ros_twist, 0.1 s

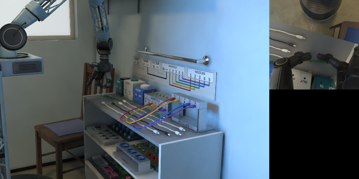R 590 57 84, -10 -7 -99, -14 99 -6, 14, tips 0 -20 158, 30 125 157, 0 18 160, -30 125 157. Camera -270 -1702 491, 52 83 -21, 85 -53 0

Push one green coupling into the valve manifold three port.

twist: {linear: {x: 0.057, y: 0.018, z: -0.002}, angular: {x: 0.22, y: 0.05, z: 1.41}}
gripper: {position: 0.014}
thumb: {thumb_x: 0.000, thumb_y: 0.000, thumb_z: 0.000}
index: {index_x: 0.000, index_y: 0.000, index_z: 0.000}
middle: {middle_x: 0.000, middle_y: 0.000, middle_z: 0.000}
ring: {ring_x: 0.000, ring_y: 0.000, ring_z: 0.000}
